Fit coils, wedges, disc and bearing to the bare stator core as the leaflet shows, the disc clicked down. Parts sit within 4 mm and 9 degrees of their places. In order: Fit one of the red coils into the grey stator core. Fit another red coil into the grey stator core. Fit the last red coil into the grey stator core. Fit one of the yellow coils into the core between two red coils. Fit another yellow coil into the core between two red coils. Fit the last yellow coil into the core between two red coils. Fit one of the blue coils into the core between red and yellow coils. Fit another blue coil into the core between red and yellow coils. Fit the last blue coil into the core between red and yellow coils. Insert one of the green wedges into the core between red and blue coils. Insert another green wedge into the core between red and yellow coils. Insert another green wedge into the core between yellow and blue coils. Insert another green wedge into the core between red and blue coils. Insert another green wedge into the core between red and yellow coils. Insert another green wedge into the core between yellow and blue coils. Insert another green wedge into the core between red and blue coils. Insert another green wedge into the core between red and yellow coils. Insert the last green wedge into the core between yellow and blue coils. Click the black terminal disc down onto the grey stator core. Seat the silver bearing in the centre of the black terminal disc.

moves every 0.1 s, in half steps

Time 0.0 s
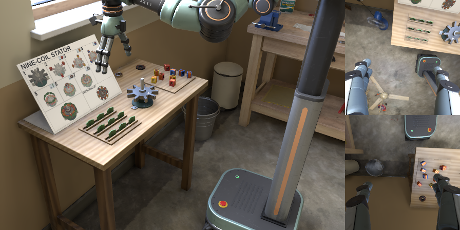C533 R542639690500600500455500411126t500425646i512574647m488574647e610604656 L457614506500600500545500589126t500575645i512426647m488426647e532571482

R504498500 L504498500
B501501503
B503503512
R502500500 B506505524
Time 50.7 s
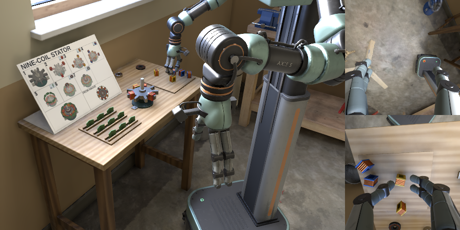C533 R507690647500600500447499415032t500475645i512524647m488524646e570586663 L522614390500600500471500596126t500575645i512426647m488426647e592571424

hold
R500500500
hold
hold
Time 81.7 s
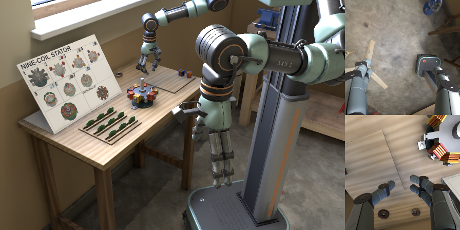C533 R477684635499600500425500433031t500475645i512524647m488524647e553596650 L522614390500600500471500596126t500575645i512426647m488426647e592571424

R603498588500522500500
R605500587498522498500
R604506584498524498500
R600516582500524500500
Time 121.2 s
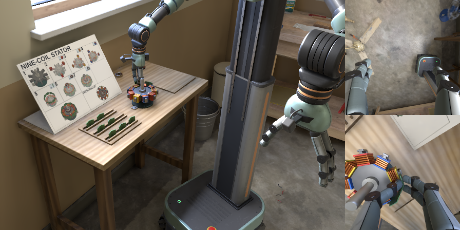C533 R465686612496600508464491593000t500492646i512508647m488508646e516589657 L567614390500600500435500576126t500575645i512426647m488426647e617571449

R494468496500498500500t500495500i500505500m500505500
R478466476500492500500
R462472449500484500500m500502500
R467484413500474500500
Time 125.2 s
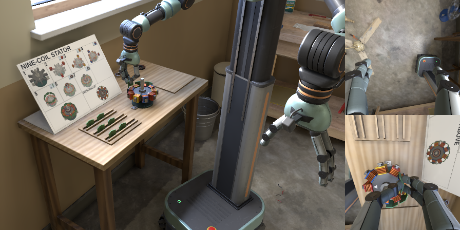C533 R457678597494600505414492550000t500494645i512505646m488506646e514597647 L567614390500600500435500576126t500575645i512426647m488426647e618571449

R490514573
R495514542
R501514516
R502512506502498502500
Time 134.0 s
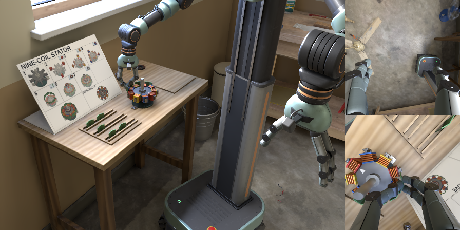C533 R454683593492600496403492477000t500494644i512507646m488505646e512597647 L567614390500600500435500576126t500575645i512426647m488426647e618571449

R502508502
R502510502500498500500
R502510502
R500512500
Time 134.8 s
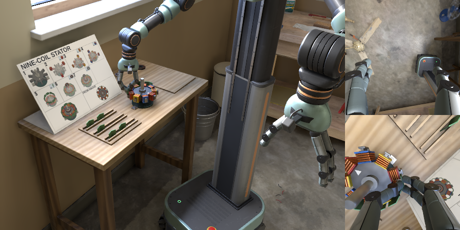C533 R454687593492600496403492476000t500494644i512506646m488505646e513598645 L567614390500600500435500576126t500575645i512426647m488426647e618571449

R500502502
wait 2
Rt500506497i500495498m500495498
R498498502t500501500i500499500m500499500
R498494502t500498500i500502500m500501500
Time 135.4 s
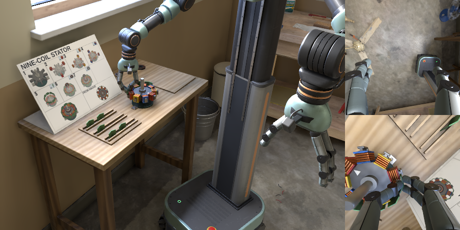C533 R454688593492600496403492476000t500493645i512507646m488506646e513598645 L567614390500600500435500576126t500575645i512426647m488426647e618571449

R500488502t500497500i500503500m500503500
R500476500t500497499i500503499m500504499
R498466496500504500500
R486466477500516500500t500498500i500502500m500503500
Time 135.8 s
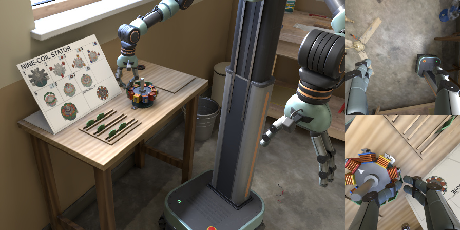C533 R453683593492600496403491477002t500490644i512510645m488509646e512597646 L567614390500600500435500576126t500575645i512426647m488426647e618571449

R472474454500530500500t500498501i500502501m500503501
R452484422500546500500t500498501
R438496401502560498500t500498501
R431514388502568498500
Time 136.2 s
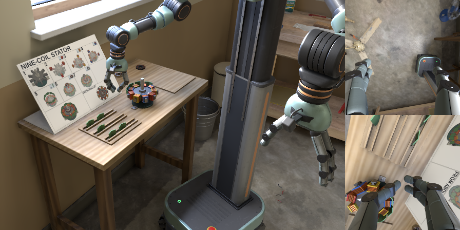C533 R442680575492600500401492513006t500488645i512511646m488511646e507605630 L567614390500600500435500576126t500575645i512426647m488426647e617571449

R433532388502568498500
R440546399502562500500
R450546420500550500500
R468534447500532500500
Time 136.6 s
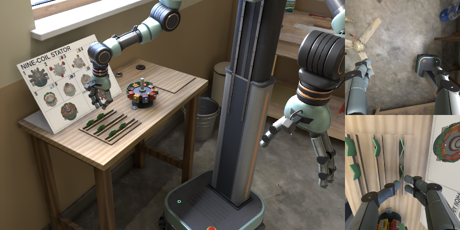C533 R430689555495600504415493552007t500488645i512511646m488511646e495607602 L567614390500600500435500576126t500575645i512426647m488426647e618571449

R484518477500516502500
hold
R500500502
hold
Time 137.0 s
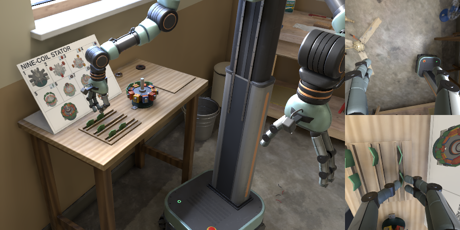C533 R429691553494600504417492555007t500488645i512511646m488511646e493607597 L567614390500600500435500576126t500575645i512426647m488426647e618571449

hold
hold
R500506502
R502516504
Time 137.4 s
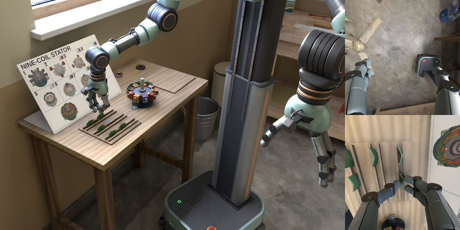C533 R429692553494600504417492555007t500488645i512511646m488511646e493606597 L567614390500600500435500576126t500575645i512426647m488426647e618571449

R502528504498500498500
R500532504t500504500i500497500m500496500
R500522504t500505500i500496500m500495500
R502510504i500496500
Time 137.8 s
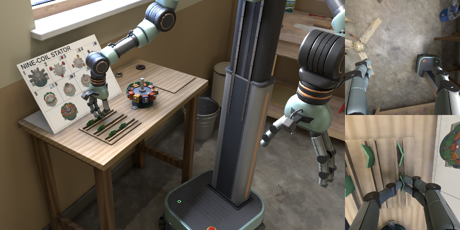C533 R429697554495600504417494555002t500490645i512510646m488509647e491606595 L567614390500600500435500576126t500575645i512426647m488426647e618571449

Rt500505500i500496500m500495500
Rt500501500i500498500m500499500
Rt500505497i500497498m500496498
R500496502t500510494i500493496m500492496
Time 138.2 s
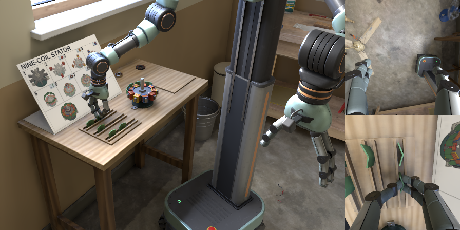C533 R429698554495600504417494555000t500493645i512507646m488506646e491606595 L567614390500600500435500576126t500575645i512426647m488426647e618571449

R500482502t500514492i500490495m500489494
R502468504500498500500m500490495
R507460509500490500500t500512494
R515458515500480500500
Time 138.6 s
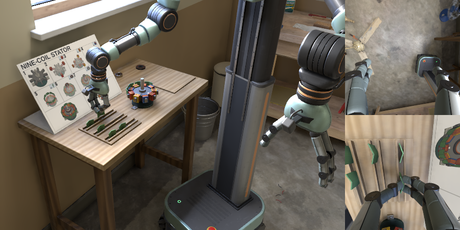C533 R430691555494600503414493551000t500494644i512506645m488505646e493607597 L567614390500600500435500576126t500575645i512426647m488426647e618571449

R532448533500454500500
R552440552500428500500
R567450570500406502500
R576470576498394500500
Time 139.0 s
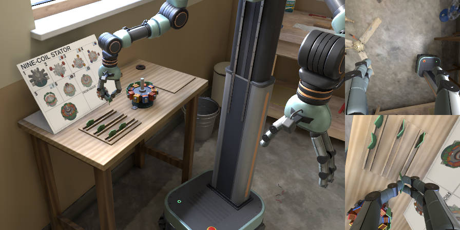C533 R441681565492600500400492500000t500494644i512506645m488505646e504609613 L567614390500600501435500576126t500575645i512426647m488426647e618571449

R578488578498388500500
R574496576498390500500
R565500567500406500500
R552502554500424500500
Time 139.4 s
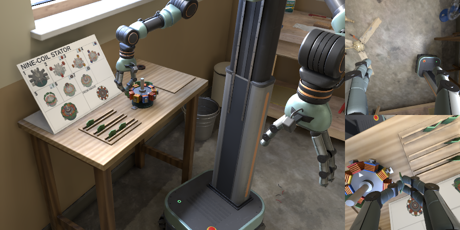C533 R456680579494600494425492434000t500494644i512506645m488505646e515604634 L567614390500600500435500576126t500575645i512426647m488426647e618571449

R535504535500450500500
R517506517500476500500
R506510506500492498500
R502512502
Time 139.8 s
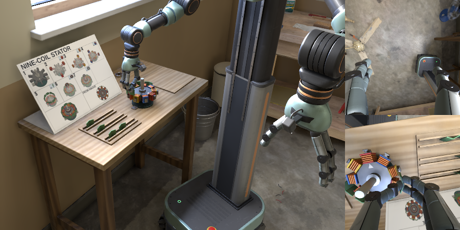C533 R459682582496600493438492422000t500494644i512506645m488505646e517601639 L567614390500600500435500576126t500575645i512426647m488426647e618571449

hold
R500502502
hold
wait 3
R502500504500502502500
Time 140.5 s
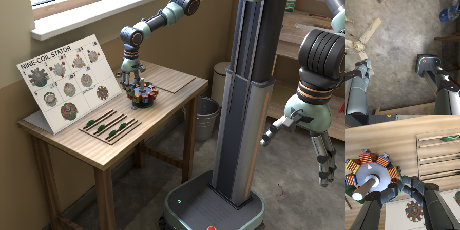C533 R459683582496600493437492422000t500494644i512506645m488505646e517601639 L567614390500600500435500576126t500575645i512426647m488426647e618571449

R504500506500502504500
R504504506500502504500
R502506504
R502510502500500502500
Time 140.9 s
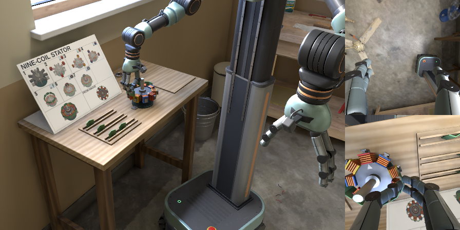C533 R460683583494600494437491423000t500494644i512506645m488505646e518601639 L567614390500600500435500576126t500575645i512426647m488426647e618571449

R500510502
R500512502
R500510502
R502512502
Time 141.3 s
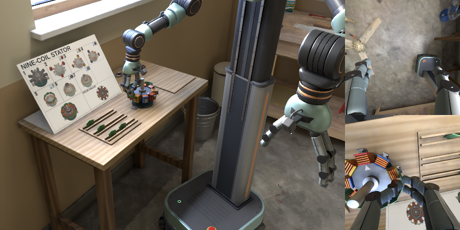C533 R459686583493600493437490423000t500494644i512506645m488505646e519602638 L567614390500600500435500576126t500575645i512426647m488426647e618571449

R500510502
R500508502
hold
hold
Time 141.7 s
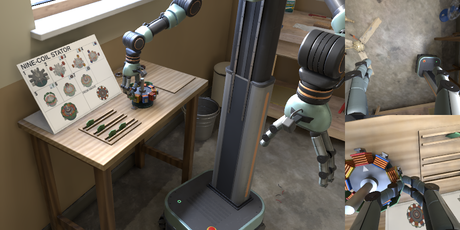C533 R459688583493600493437490423000t500494644i512506645m488505646e519602637 L567614390500600500435500576126t500575645i512426647m488426647e618571449

hold
Rt500506497i500495498m500495498
R500498502t500501500i500499500m500499500
R500494502t500499500i500501500m500501500
R500488502t500498500i500503500m500503500
R500476500500502500500t500497499
R498466496500506500500i500502500
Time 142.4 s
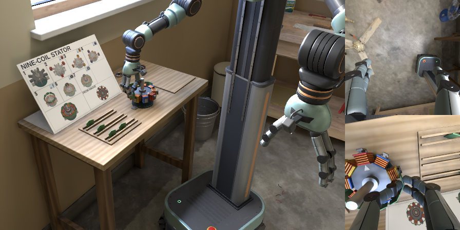C533 R459685583493600493436490423000t500492644i512509646m488508646e519602638 L567614390500600500435500576126t500575645i512426647m488426647e618571449

R498466476500524500500t500498500m500502500
R496474452500546500500t500498501i500502500m500503500
R493484417500576498500t500498501
R488494393500598498500t500498501i500502501
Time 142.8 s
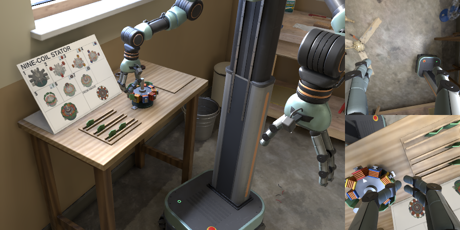C533 R458680573492600496415491448004t500489645i512510646m488511646e521606628 L567614390500600500435500576126t500575645i512426647m488426647e618571449

R487504383500606498500t500498501m500501501
R489516383500608498500
R489536389500606500500
R488550397498600500500
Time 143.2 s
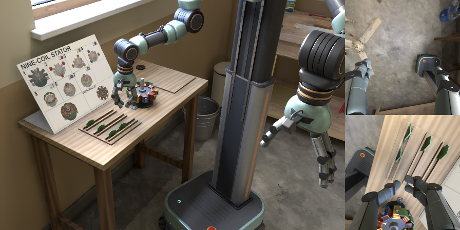C533 R456683551493600502401493512007t500487646i512512647m488512647e518610599 L567614390500600500435500576126t500575645i512426647m488426647e618571449

R492544427498570500500
R495528457498544500500
R499514482498522500500
hold
